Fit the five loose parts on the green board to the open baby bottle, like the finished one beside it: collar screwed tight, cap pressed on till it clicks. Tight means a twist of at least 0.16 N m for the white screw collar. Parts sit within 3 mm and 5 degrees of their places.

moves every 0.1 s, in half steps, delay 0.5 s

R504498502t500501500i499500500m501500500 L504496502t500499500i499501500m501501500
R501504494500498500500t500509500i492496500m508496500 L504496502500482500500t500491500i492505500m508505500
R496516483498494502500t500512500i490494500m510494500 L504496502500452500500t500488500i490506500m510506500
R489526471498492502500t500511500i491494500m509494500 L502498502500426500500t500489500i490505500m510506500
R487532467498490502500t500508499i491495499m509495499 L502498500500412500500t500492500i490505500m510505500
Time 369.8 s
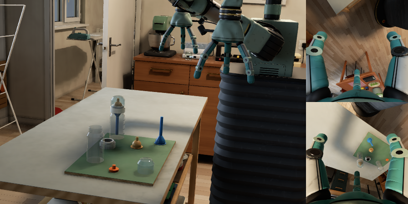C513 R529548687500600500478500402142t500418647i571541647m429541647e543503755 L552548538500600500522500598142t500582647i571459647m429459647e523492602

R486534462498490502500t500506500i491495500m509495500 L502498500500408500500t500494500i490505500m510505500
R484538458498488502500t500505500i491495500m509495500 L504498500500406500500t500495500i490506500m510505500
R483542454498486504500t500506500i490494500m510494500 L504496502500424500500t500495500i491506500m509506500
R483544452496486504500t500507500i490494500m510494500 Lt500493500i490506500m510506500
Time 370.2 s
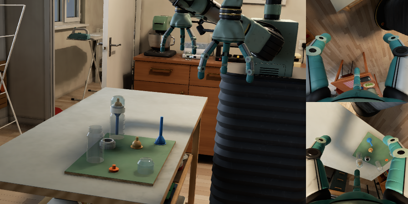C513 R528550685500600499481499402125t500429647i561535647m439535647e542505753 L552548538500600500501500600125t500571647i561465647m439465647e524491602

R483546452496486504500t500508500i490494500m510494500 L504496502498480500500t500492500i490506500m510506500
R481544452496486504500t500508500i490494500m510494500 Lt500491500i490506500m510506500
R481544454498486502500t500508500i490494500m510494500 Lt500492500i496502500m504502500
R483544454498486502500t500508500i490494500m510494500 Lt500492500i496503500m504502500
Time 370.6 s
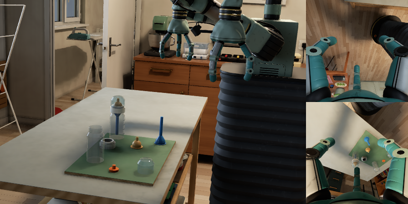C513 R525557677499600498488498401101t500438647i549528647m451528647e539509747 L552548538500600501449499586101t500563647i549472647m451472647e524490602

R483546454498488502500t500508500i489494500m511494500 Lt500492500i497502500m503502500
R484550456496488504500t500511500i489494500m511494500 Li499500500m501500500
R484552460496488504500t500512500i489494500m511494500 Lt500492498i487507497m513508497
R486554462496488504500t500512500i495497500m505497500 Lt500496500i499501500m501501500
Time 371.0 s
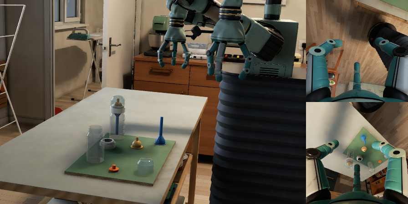C513 R521565669498600496496496400076t500448647i537522647m463522647e537514740 L552548538500600500445500583080t500552647i539477647m460477647e524490602

R488554465498490504500t500512500i495497500m505497500 Lt500492499i491506498m509506498
R489558469498492502500t500512500i496498500m504498500 Lt500499501i505497501m495497501
R491560471498492502500t500503499i494496498m506496498
R491562473498492502500t500513495i481489491m519489491
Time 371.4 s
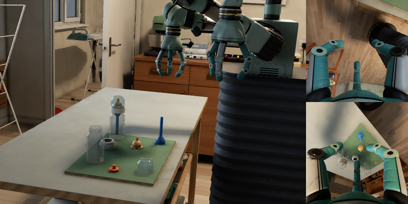C513 R518573662498600495502495400052t500459647i527516647m473516647e535520734 L552548538500600500445500583070t500545647i536479647m464479647e524490602

R492564477498492502500t500503499i497498499m503498499
R494564481t500512497i489494495m511494495
R495566487498496502500t500498502i509505504m491505504
R497564488500496502500t500498502
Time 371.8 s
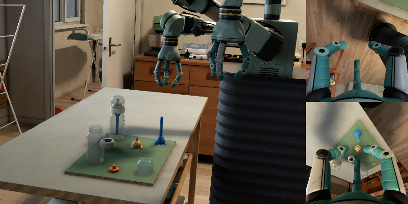C513 R516582656497600493508494401035t500472647i521512647m479512647e534527729 L552548538500600500445500583063t500541647i534481646m466481646e524490602

R499558492
R501548494i505503502m495503502
R500538498
R502534500
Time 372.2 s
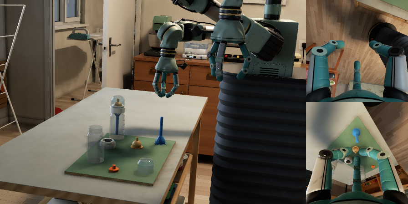C513 R514595652497600492512493401018t500479645i513508644m487508644e534534726 L552548538500600500445500583067t500541647i536479647m464479647e524490602

R502524502
R504514500
R504504500
hold
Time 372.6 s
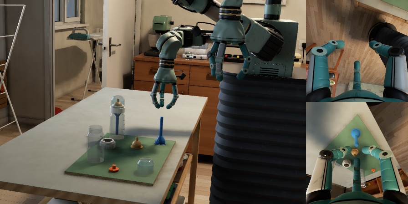C513 R514603651496600493513493401031t500476646i520512647m480512647e534540724 L552548538500600500445500583067t500541647i536479647m464479647e524490602

hold
hold
hold
R504494502 L504496502
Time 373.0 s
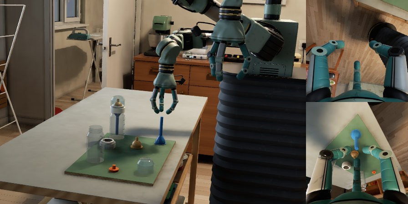C513 R514606651496600493513493401032t500476646i521512647m479512647e535542723 L552548538500600500445500583067t500541647i536479647m464479647e524490602

R506494505 L506494505
hold
hold
R502496502
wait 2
R502526500498498500500t500503500i497498500m503498500
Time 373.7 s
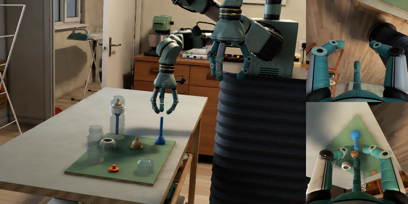C513 R514606651496600493513493401032t500476646i521512647m479512647e535542724 L552548539500600500445500583067t500541647i536479647m464479647e524490603

R500552500t500505500i495497500m505497500
R500564500
R500554500t500505500i495497500m505497500
R502532500t500505500i495497500m505497500
Rt500505500i495497500m505497500
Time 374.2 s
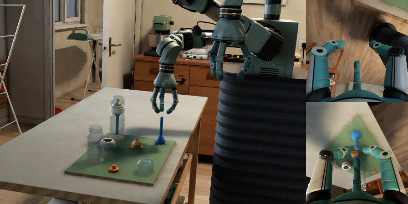C513 R514606651496600492513493401031t500476646i520512647m480512647e535542724 L552548539500600500445500583067t500541647i536479647m464479647e524490603

Rt500505500i495497500m505497500
Rt500505500i495497500m505497500
Rt500505500i495497500m505497500
R502496502498500500500t500502499i496498498m504498498
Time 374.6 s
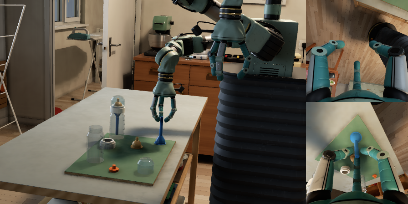C513 R513616651496600492514492401016t500483647i514508647m486508647e536549723 L552548539500600500445500583067t500541647i536479647m464479647e524490603

R500486504486500503500t500508495i489494492m511493492
R499474506471500507500t500513492i482490487m518490487
R497462508459500510500t500515492i481489487m519489487
R499458510453500511500i482490488m518490488
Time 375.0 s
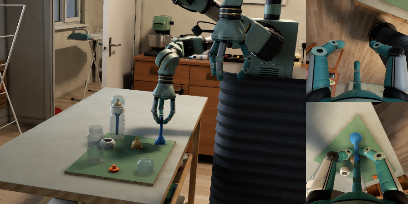C513 R513616651496600492514492401009t500487647i511506648m489506648e536549723 L552548539500600500445500583067t500541647i536479647m464479647e524490603

R497458510453500511500
R497458510453500511500
R497458508453500511500
R497458508451500511500
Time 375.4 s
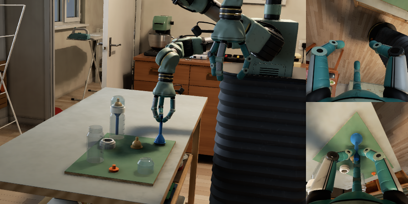C513 R513614651494598480514481403006t500488646i509505646m491505646e536552731 L552548538500600500445500583067t500541647i536479647m464479647e524490603

R497460508451500511500
R497460508451500511500 L499498506502500500500
R497460508453500511500 L487498527510500499500
R497460508453500511500 L470498553519500496500
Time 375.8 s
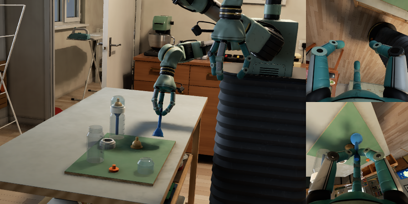C513 R512606652487587451516454413006t500488646i509506646m491505646e540560745 L552548539500600500445500583067t500541647i536479647m464479647e524490602

R497460508453500511500 L453498582529500495500
R497460508451500511500 L439500600535500494500
R497460508451500511500 L434500610539500492500
R497462506451500511500 L434502612539500490500
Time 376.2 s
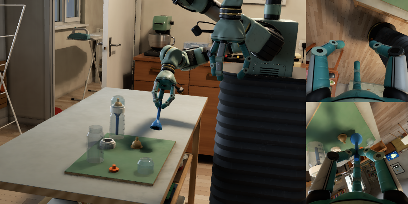C513 R511599652483569430520433429006t500488646i509506646m491505646e547571756 L551548541500600503445498583067t500541647i536479647m464479647e524489603

R497462506453500511500i483489488 L434502612539500490500
R496462504453500511500 L434502612541500492500
R495460506452500513500 L434502612541500492500
R496460504450500513500 L432502612541500492500
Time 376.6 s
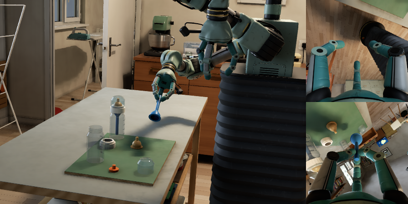C513 R510593652480550416524419447006t500488646i509506646m491505646e556582761 L542548555504598519445486582067t500541647i536479647m464479647e524486611

R498460504451500511500 L434502614541500492500
R496462504451500511500 L432502614541500492500
R496462504453500511500 L434502614541500492500
R496462504451500511500 L432502614541500492500
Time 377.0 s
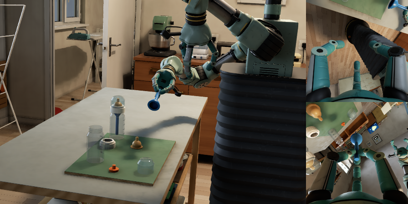C513 R509586653478521405530409473006t500488646i509505646m491505646e564592761 L529549576510590543443469577067t500541647i536479647m464479647e526482618

R496462504451500511500 L434502614541498492500
R498460504451500511500 L434502614541498492500
R498460504453502511500 L434504612539498492500
R496460504453502511500 L436504608537498492500
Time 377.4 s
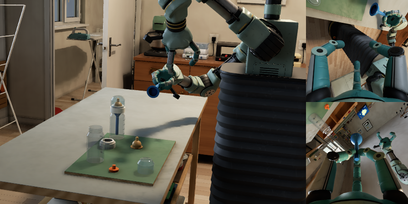C513 R508579653478493403535407498006t500488646i509505646m491505646e572602755 L518550595514577562442456568067t500541647i536479647m464479647e529478620

R496464504457502512500 L446502591533498493500
R498470502461502510500 L460500570525498495500
R500478502 L478498542516498498500
R502486500486500503500 L490498521
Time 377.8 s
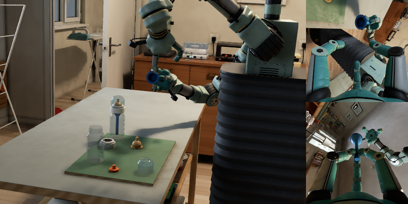C513 R507572653479466408541412523006t500488646i509505646m491505646e578610743 L507550613518560578439445557067t500541647i536479647m464479647e530477617

hold
R504496502
Rt500514492i483489489m517489488
hold
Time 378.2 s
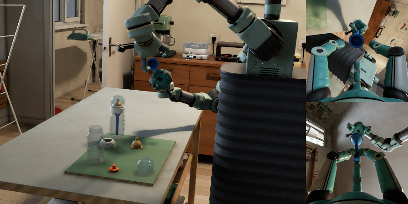C513 R506568654480448417545420539006t500488646i509505646m491505646e581613731 L500550624519549585437440549067t500541647i536479647m464479647e529479615

hold
hold
L504498500
hold
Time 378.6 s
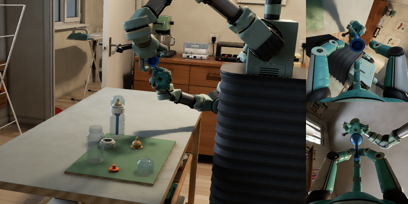C513 R506567654480446418545421541006t500488646i509505646m491505646e581613729 L499550625519548586437439548067t500541647i536479647m464479647e528480614

hold
L508508521498500502500t500494500i496503500m504502500
L512518539496500502500
L513522548t500494500i496503500m504502500
L512518541t500494500i495502500m504503500
L507510525t500494500i495502500m504503500
Lt500494500i495502500m504503500
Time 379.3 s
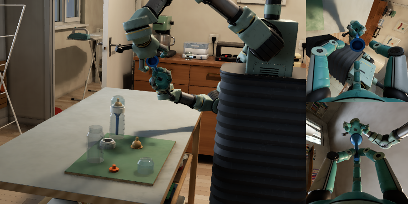C513 R506567654480446418545421541006t500488646i509505646m491505646e581613729 L499550625519548586437439548067t500541647i536479647m464479647e528480615

L504498504t500494500i496503500m505502500
Lt500494500i496503500m505502500
Lt500499500i496503500m505502500
Lt500498499i498501499m502502499
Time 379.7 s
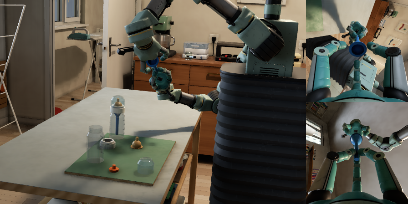C513 R506567654480446418545421541006t500488646i509505646m491505646e581613729 L501554632519549585437440549053t500532647i530482647m469482647e527481622

Lt500494498i494503498m506504498
Lt500491497i491504497m508505497
Lm509505497
Li492505497
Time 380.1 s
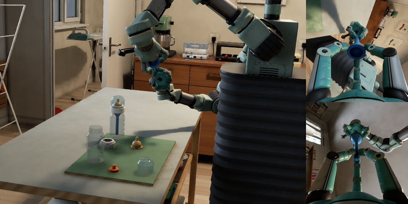C513 R506567654480447418545420541006t500488646i509505646m491505646e581613729 L501554632519549585437439549045t500528647i527484647m472484647e527481622

hold
hold
hold
hold
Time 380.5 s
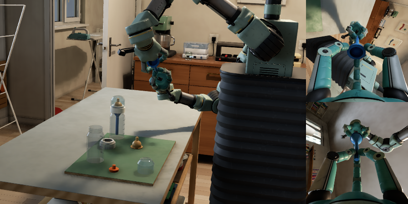C513 R506567654480447418545421541006t500488646i509505646m491505646e581613729 L501554632519549585437439549043t500527647i526484646m473484647e527481622

hold
L504496502
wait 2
Rt500507496i491494495m509494495
Rt500500499i499500500m501500500
Rt500499500i501501500m499501500
Rt500498500i502502500m498501500
Rt500497500i503502499m497502499
Rt500492500i508505500m492504500
Rt500492500i509505500m491505500
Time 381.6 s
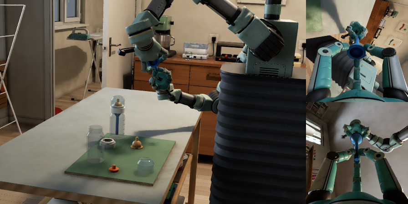C513 R506567654480446418545421541006t500487646i510505646m491505646e581613729 L501554632519549585437439549042t500527647i526485646m473484647e527480622

hold
Ri503502500
Rm499501500
R506508517
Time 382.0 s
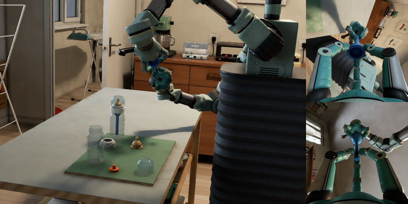C513 R506567654480446418545421541015t500483646i513508646m487508646e581613729 L501554632519549585437439549042t500526647i526485646m473484647e527480622

R514524544
R520528578 L491502493492500501500
R525510607 L470510479477500504500
R522488615 L449520465465500506500
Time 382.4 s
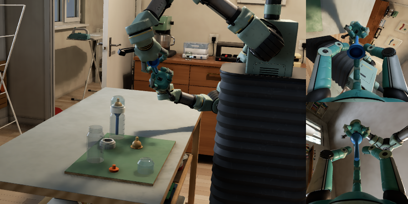C513 R506567654480446418545421541029t500477646i520511646m480512646e581613729 L501554632519549585437439549042t500526647i526485646m473484647e527480622

R517476602 L438526455457502510500
R513476570e508496543 L431530451453500509500
R508484537e502498520 L429530446451500511500
R507490515500500502500e500498504 L429530446451500511500i492503498m509506497
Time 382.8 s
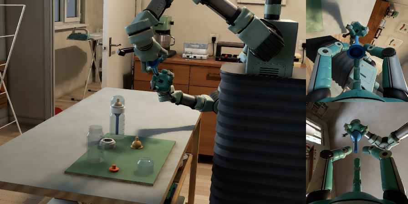C513 R508571664480447418545420541029t500477646i520511646m480512646e585615736 L499555631518553583438441551042t500526647i526485646m473484647e527481623

L431530447451500511500
L431530449451500509500
L431530449449500509500
L429532450449500511500
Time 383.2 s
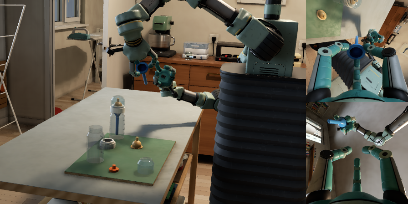C513 R510568677480447418545420541029t500477646i520511646m480512646e587614746 L488561622516573567440453565042t500526647i526485646m473484647e524487628

L429532448449500511500
L429532450451500511500
L431532449451500511500
L437530453453500509500
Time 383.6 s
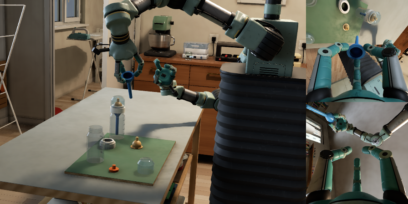C513 R510567678480447418545421541029t500477646i520511646m480512646e588614746 L476566613512589544442470576042t500526647i526484646m473485647e520495632

L444526458459500510500
L459520470469500507500
L476510481t500495498i492505497m509504497
L493502493492500503500
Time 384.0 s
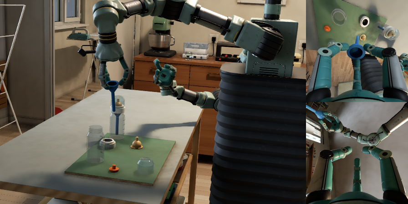C513 R510567678480447418545421541029t500477646i520511646m480512646e588614746 L462573602506599514443492582042t500526647i526484647m473485647e516505635

hold
hold
hold
L502530502498500500500
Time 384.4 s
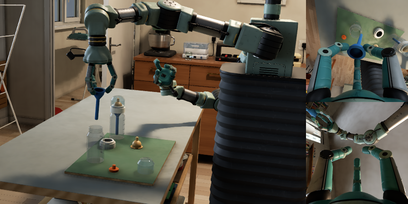C513 R510567678480447418545421541029t500477646i520511646m480512646e588614746 L455577597503600498443504582041t500525646i526485646m473485646e514513635

L498564502496500500500i491503497m509503497
L498598502
L500612500
L504612500498500502500
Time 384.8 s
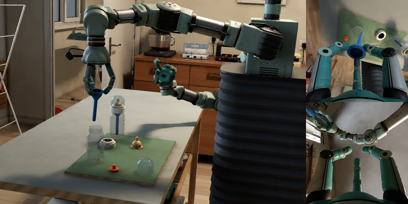C513 R510567678480447418545421541029t500477646i520511646m480512646e588614746 L455577596502600497443504582041t500525646i526485646m473485646e514514635

L506598501t500496499m506503498
L506572501i494504498
L504548500
L504524500
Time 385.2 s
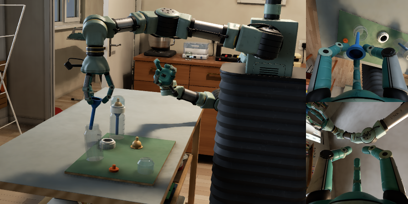C513 R510567678480447418545421541029t500477646i520511646m480512646e588614746 L454590596503600495443506582036t500524645i523486645m477485645e512523636

L504510500
hold
hold
hold
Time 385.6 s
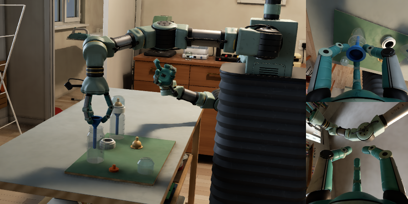C513 R510567678480447418545421541029t500477646i520511646m480512646e588614746 L454604596502600494443506582036t500524646i523486645m477485645e512532636

Lt500497499i495503499m504503499
Lt500499500i498501500m501501500
Lt500501500i501500500m499500500
Lt500502500i502499500m498499500
Lt500503500i503498500m497498500
Lt500504500i504498500m496497500
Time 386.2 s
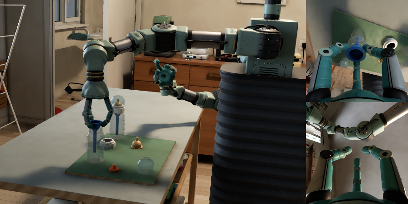C513 R510567678480447418545421541029t500477646i520511646m480512646e588614746 L454606596502600494443506582036t500524646i523486646m477486645e512533636

Lt500510500i506497500m494496500
Lm495498500
Lt500507501m497499501
Lm498500501
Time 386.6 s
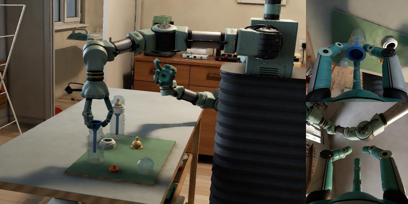C513 R510567678480447418545421541029t500477646i520511646m480512646e588614746 L454606596502600494443506582041t500526646i525485646m475485646e512533636

Li501499501
L504494502
L504490500
L513468491502494500500
